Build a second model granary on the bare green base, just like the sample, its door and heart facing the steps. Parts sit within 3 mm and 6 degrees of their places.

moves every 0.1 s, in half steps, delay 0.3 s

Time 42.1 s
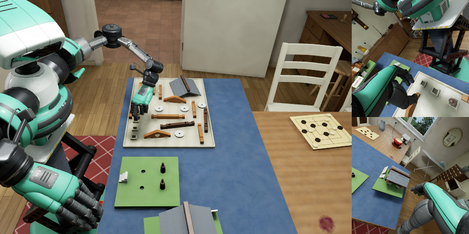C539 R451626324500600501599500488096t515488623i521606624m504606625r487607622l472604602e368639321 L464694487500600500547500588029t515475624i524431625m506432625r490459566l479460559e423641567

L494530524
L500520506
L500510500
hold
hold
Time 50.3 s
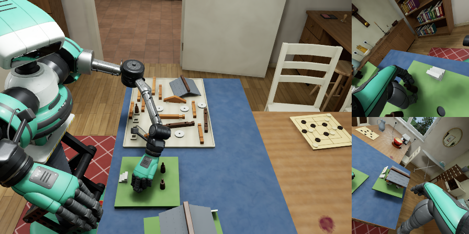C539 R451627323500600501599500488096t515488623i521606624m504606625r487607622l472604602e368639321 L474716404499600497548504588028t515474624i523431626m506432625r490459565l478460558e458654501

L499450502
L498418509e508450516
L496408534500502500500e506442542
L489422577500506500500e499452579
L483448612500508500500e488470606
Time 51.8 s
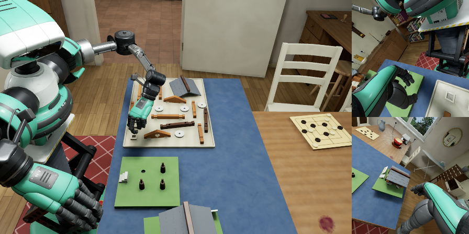C539 R451626323500600501599500488096t515488623i521606624m504606625r487607622l472604602e368639321 L465691464500600497558502581028t515474624i523431626m506432625r490459566l479461560e437641556

L478522633502510501500
L479526629502508501500
L480528623502508501500
L483530603502506501500
L487532578502506501500
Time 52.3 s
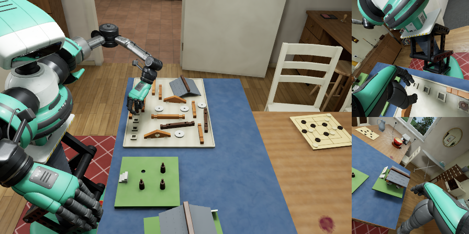C539 R451627323500600501599500488096t515488623i521606624m504606625r487607622l472604602e368639321 L460695498500600498565501576028t515474624i523431626m506432625r490459566l479461560e414642571

L492532550
L498528523502502500500
L500520506
hold
hold
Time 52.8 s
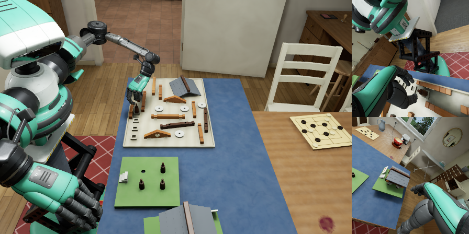C539 R451627324500600501599500488096t515488623i521606624m504606625r487607622l472604602e368639321 L456702519500600499568501573028t515474624i523431626m506432625r490459566l479461560e405641575

hold
L500518500502500500500
L500534500
L500544502
L500544502
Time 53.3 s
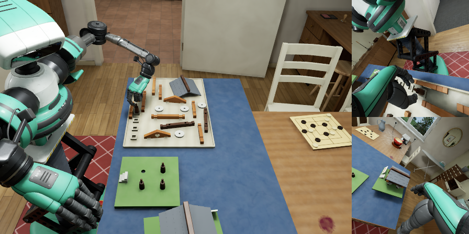C539 R451627323500600501599500488096t515488623i521606624m504606625r487607622l472604602e368639321 L456704520501600499568500573028t515474624i523431626m506432625r490459566l479461560e405641575

L500538500
L500530498t500497500i500504500m500503500
L500518500t500495500i500506500m500505500
L500510500i500507500m500505500
Lt500495500i500507500m500505500
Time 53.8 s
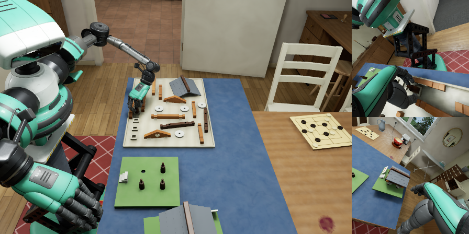C539 R451627324500600501599500488096t515488623i521606624m504606625r487607622l472604602e368639321 L456714520500600500568500573028t515474624i523431626m506432625r490459566l479461560e407643574

L500504500t500496500i500507500m500505500
L500502500t500496500i500507499m500505500
Lt500501500i500502499m500505500
Lt501496499i500505499m500502499
L500500500t502488497i499506498m500503498r500500498l500500498
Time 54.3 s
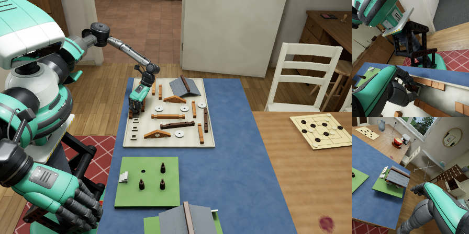C539 R451627323500600501599500488096t515488623i521606624m504606625r487607622l472604602e368639321 L456716520501600500568500573014t515469625i524440626m506440626r490459566l479461560e407643574

L500488500t502484495i499508497m500503497r500500497
L500474500m500504498l501500497
L500474500i498509497m499505498r500500497
L498484500m499506498r500500497l501500498
L500494500t502488497l500500498
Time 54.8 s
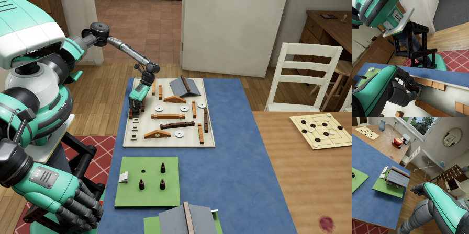C539 R451627324500600501599500488096t515488623i521606624m504606625r487607622l472604602e368639321 L456712520501600500568499573011t515467624i525442626m507441625r490459563l479460558e407643574

Lr500500497l500500498
hold
L500502500t502487496r500499497l500500498
L501500496
L503490479t502486496r499499498l500499498
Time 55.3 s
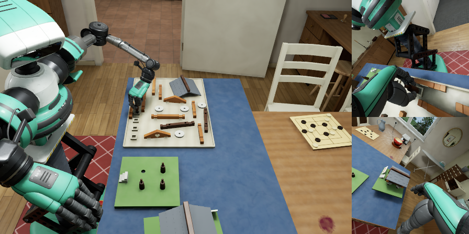C539 R451627324500600501599500488096t515488623i521606624m504606625r487607622l472604602e368639321 L456710520501600500568499573011t514468624i525442626m506442625r490459560l479460554e406642574

L509480454
L517480419e549498483
L521484389r500499499l500499499
L523488370
L523494364500500502500t503484495i498510497m500507497l500499499
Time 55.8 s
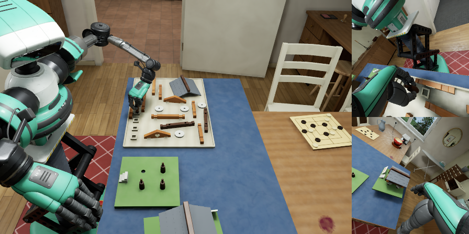C539 R451626324500600501599500488096t515488623i521606624m504606625r487607622l472604602e368639321 L458707510501600500568500573011t514468624i525442626m506442625r490458557l479459552e412643572

L525496364t503482494i497511496r500499499e597506434
L525498364m500508497e592502425
L525502362e588504414
L525504362e579508406
L525506364e571508397
